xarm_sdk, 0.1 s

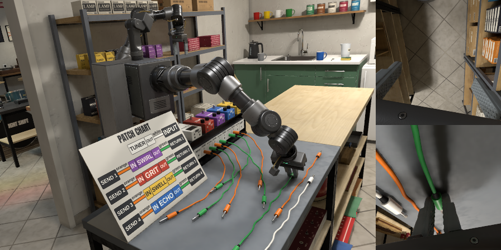R 211 -804 16, 51 15 -85, -29 96 0, 13. L 528 285 404, 0 0 -100, 0 100 0, 110. Base. Camera -679 -1401 576, 55 77 -31, 79 -60 -9
right.set_servo_cartesian([210.9, -804.3, 16.1, -179.9, 32.0, -163.3])
right.set_gripper_position(101)
left.set_servo_cartesian([527.9, 285.1, 404.4, 180.0, 0.0, 180.0])
left.set_gripper_position(850)
base.move(0.0, 0.0, 0.0)

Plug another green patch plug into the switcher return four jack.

right.set_servo_cartesian([212.6, -802.0, 27.3, -179.9, 32.0, -163.2])
right.set_gripper_position(0)
left.set_servo_cartesian([528.0, 285.1, 404.4, 180.0, 0.0, 180.0])
